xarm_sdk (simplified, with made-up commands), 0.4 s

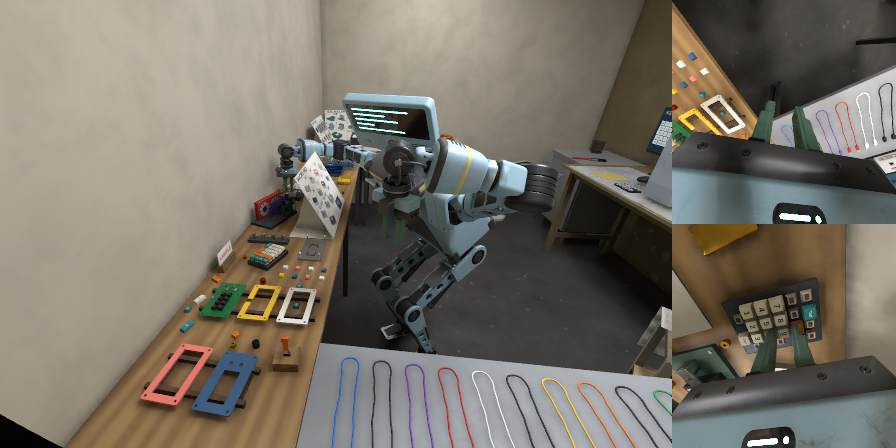R 472 -598 49, -1 -1 -100, 84 -53 -1, 22. L 433 383 252, -1 0 -100, -34 94 0, 26. Base. Camera 826 962 645, -33 -82 -46, -93 38 -1
right.set_servo_cartesian([471.9, -598.1, 48.6, -179.7, 0.8, 57.7])
right.set_gripper_position(168)
left.set_servo_cartesian([433.4, 382.9, 251.6, 179.7, -0.7, -159.9])
left.set_gripper_position(199)
base.move(0.0, 0.0, 0.0)

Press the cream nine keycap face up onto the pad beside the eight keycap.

right.set_servo_cartesian([472.4, -596.9, 53.6, -179.6, 0.3, 57.7])
